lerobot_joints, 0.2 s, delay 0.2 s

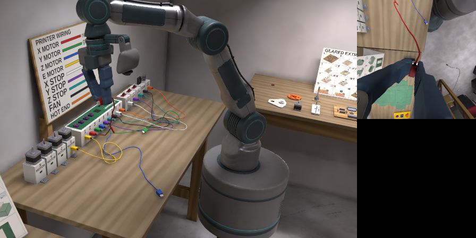R joints -48 26 56 8 102 -30, 381 442 1260, -16 4 -99, -97 17 16, 12. Torso joints 143. Base. Camera -115 1342 1701, 26 -86 -43, -94 -33 7
{"j1.pos": -48.0, "j2.pos": 25.9, "j3.pos": 56.4, "j4.pos": 8.4, "j5.pos": 101.9, "j6.pos": -30.4, "grip.pos": 14, "t1.pos": 143.0, "forward.pos": 0.0, "left.pos": 0.0, "turn_left.pos": 0.0}

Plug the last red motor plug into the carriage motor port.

{"j1.pos": -49.6, "j2.pos": 27.3, "j3.pos": 52.2, "j4.pos": 8.5, "j5.pos": 104.3, "j6.pos": -28.0, "grip.pos": 0, "t1.pos": 143.1, "forward.pos": 0.2, "left.pos": 0.0, "turn_left.pos": 0.0}
